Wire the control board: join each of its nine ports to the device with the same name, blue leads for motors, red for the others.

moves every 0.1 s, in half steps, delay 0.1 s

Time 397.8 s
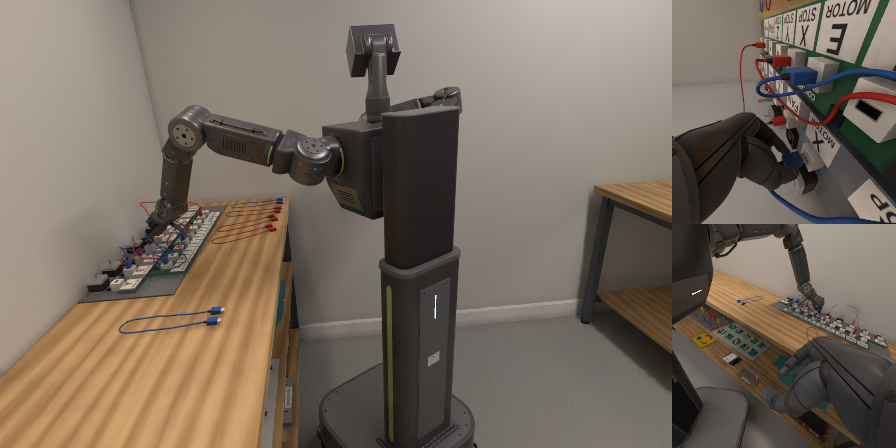C521 R512581600514588455405500470017t512519605i513560605m505536563r492533556l482532550e600529625 L339616556426567492512500401007t513475604i513449605m505462552r492464547l482465543e408526509

Lt501492498i501509497
Li502510497
hold
hold
hold
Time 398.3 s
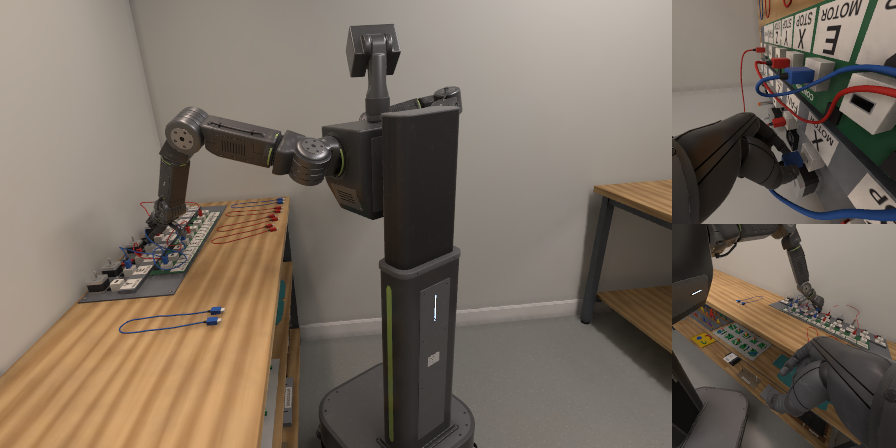C521 R512581600514588455405500470017t512519605i513560605m505536563r492533556l482532550e600529625 L339616556426567494508501400007t513475604i514449605m505462552r492464547l482465543e407526506

hold
L500502498500498500500t502483494i502518493m500501501
L500502498502496500500t504472488i505528486r500500501l501500501
L500504498504494501500t505468485i507531483
L501504496506494501500t505468484i507531482r500500499
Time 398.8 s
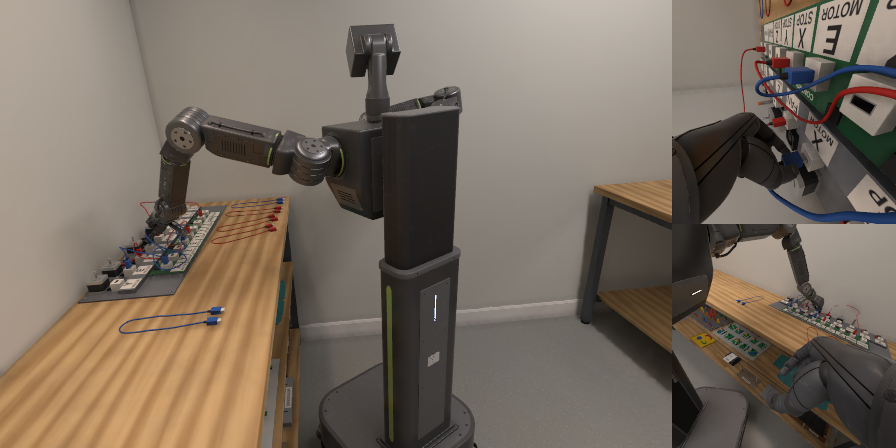C521 R512581600514588455405500470017t512519605i513560605m505536563r492533556l482532550e600529625 L339616556426567494509501400005t513474604i513450605m505463553r492464548l482465543e407526507

L501506496506492501500l500500499
L499508496506492501500m500499500
L499508496506492499500i507532482
L499510496506494499500
hold
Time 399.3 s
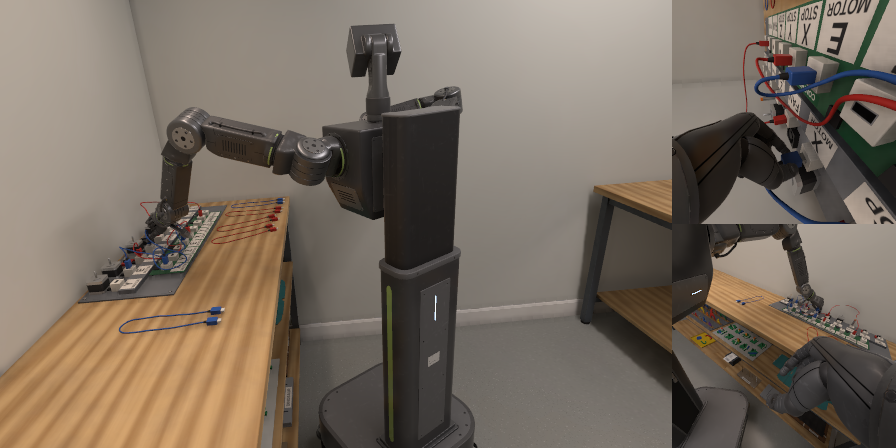C521 R512581600514588455405500470017t512519605i513560605m505536563r492533556l482532550e600529625 L339616556426567493514505401005t512473604i513449605m506462553r492464547l482465543e407527508

hold
hold
hold
L498508498498502498500
hold
